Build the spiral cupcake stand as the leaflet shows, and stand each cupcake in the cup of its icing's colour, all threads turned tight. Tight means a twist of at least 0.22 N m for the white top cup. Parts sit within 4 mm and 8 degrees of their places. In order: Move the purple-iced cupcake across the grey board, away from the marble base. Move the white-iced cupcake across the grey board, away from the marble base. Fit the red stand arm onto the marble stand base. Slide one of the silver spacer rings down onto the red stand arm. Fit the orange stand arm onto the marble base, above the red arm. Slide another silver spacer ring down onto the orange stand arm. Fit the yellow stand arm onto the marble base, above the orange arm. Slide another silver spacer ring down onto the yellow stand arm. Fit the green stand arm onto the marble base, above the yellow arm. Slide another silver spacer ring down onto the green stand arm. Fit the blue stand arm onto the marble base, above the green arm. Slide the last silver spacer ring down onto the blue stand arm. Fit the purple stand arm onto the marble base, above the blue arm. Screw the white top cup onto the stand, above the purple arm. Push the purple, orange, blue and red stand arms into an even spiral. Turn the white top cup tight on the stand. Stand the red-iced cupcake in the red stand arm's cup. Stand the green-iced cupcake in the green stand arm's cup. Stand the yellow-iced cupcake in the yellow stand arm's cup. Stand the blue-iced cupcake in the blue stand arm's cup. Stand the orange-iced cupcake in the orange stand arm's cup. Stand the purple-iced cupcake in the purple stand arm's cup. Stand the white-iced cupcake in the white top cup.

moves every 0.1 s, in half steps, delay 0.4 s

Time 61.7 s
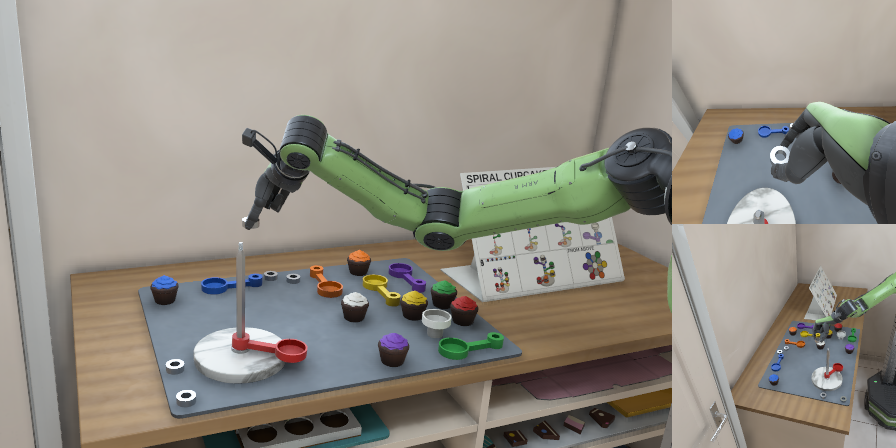C519 R466604539456590500499500600017t515523624i515565626m507545565r490542558e550599529

hold
hold
hold
hold
hold
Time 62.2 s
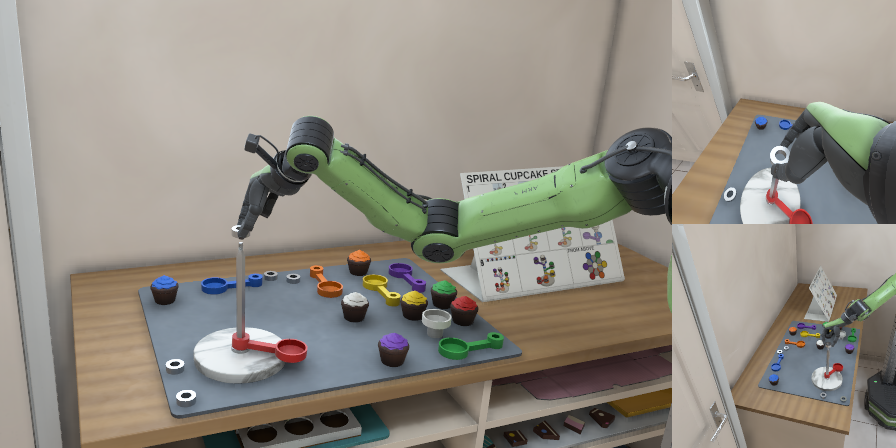C519 R465604526458591493482499598017t515523624i515565626m507545565r490542558e549601524

hold
R500512500500502500500
R500524500
R500528498500502500500
R500526498
R502526500500502500500
R502528500
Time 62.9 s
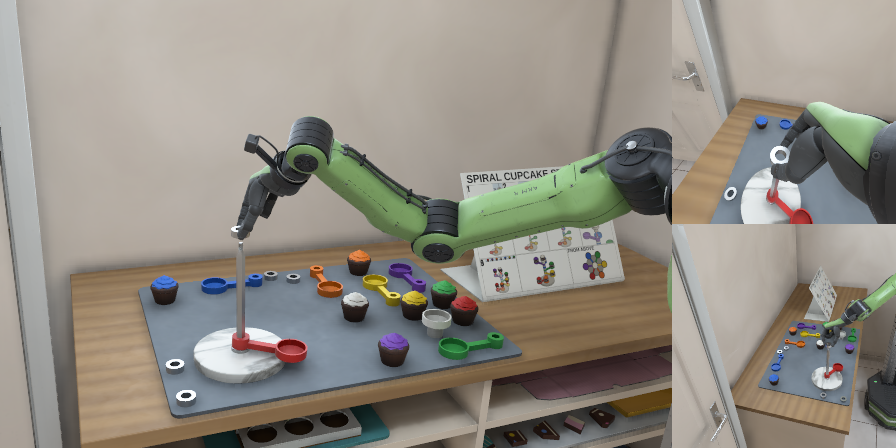C519 R464606527458591493482500598017t515523624i515565626m507545565r490542558e550603524

R500540500
R500552500
R500560500
R500560500
R500558498
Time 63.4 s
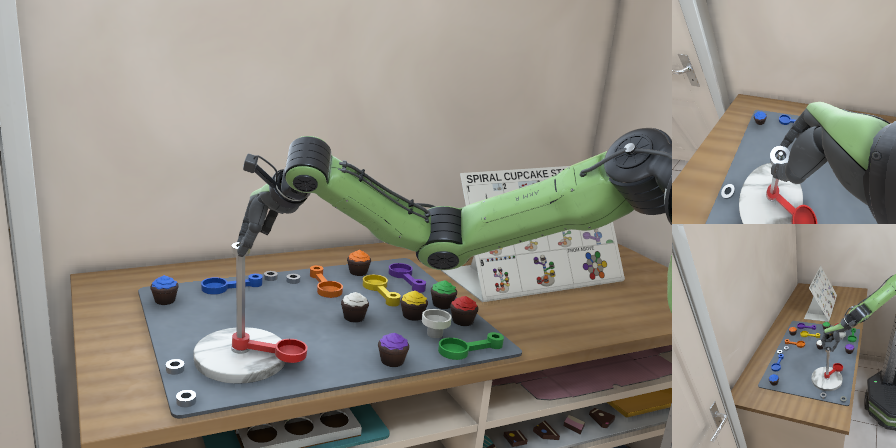C519 R465614526458591493484500599017t515523624i515565626m507545565r490542558e552606524

R500558498500496500500
R500558500500496500500
R500558500500494500500
R500558500500494500500
R500560500500492500500
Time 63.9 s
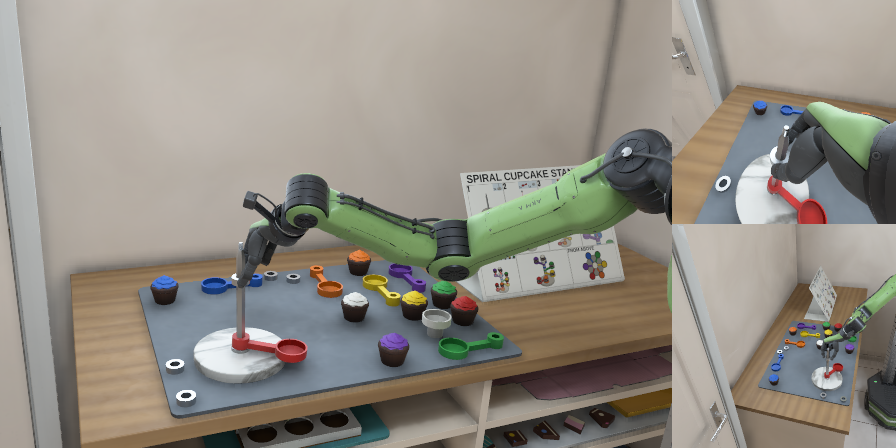C519 R464630526458591493483500599017t515523624i515565626m507545565r490542558e557612525

R500554498500492500500
R500546500500494500500
R500532500500494500500
R500522500500496500500
R500512498
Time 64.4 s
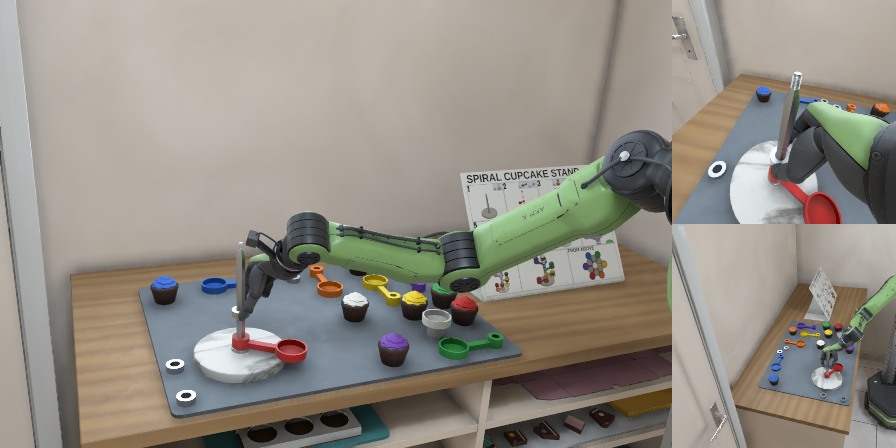C519 R464646526459591490477500597017t515523624i515565626m507545565r490542558e562617525

R500508498
hold
hold
hold
Rt500504499i500497499
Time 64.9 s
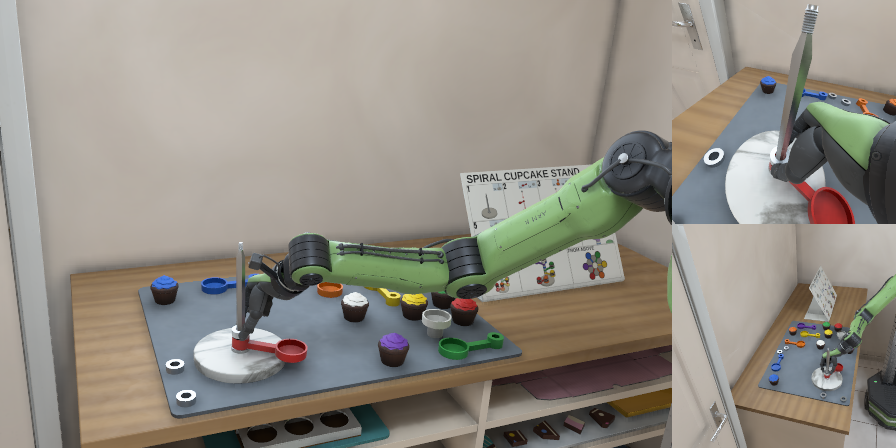C519 R464653526459591489474500596017t515523624i515565626m507545565r490542558e563619525

Rt499500500i500499500
Rt500498500i500501500
Rt500497500i500503500
Rt500496500i500504500
Rt500493500i500510500m500500502r500499502
Rt500492500i500512500m500499505r500499505
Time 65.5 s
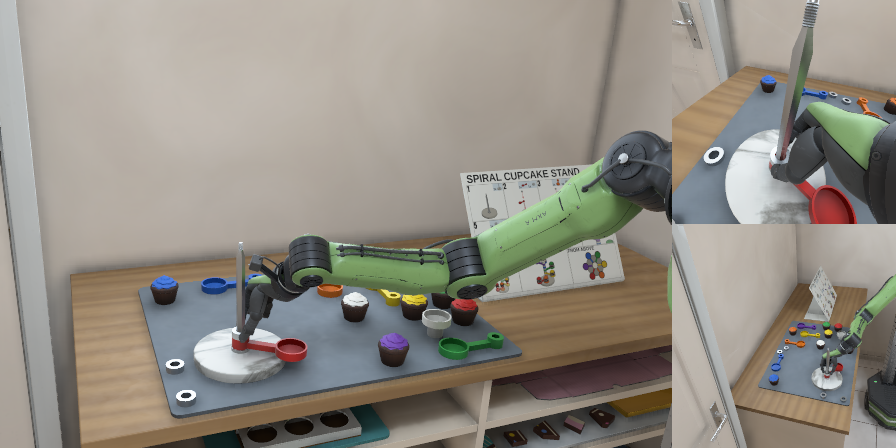C519 R465654526459591489474500596019t515522624i515566626m507545565r490542558e563619525

Rt500495500m499499507r500499506
Rr500499505
Rm500500504r500499504
Rm500500503
hold
